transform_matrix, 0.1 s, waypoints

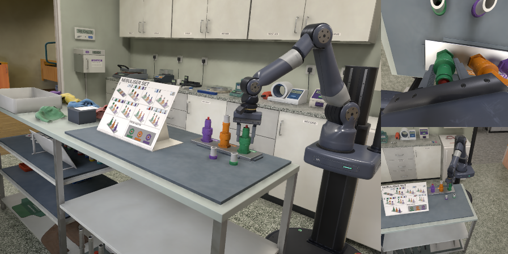R 440 -259 82, 0 0 -100, 41 -91 0, 47. Base. Camera 1486 324 421, -74 -63 -25, -66 75 6
matrix: 0.911 0.412 -0.002 0.440 0.412 -0.911 0.002 -0.259 -0.001 -0.002 -1.000 0.082; gripper: 0.047
base: 0.000 0.000 0.000

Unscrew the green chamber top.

matrix: 0.786 0.619 0.003 0.440 0.619 -0.786 0.004 -0.259 0.005 -0.001 -1.000 0.081; gripper: 0.044
